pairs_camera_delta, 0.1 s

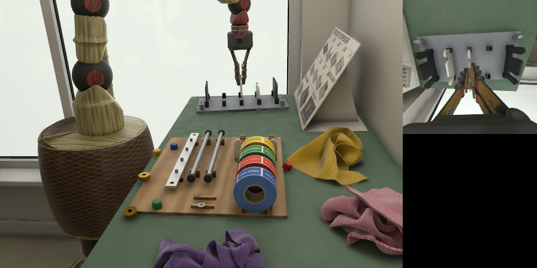R 152 -209 1471, 6 93 36, -100 3 8, 5. Camera 450, -7 -93 -36

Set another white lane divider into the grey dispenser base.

position x=+0 y=+5 z=+1 grip=-5
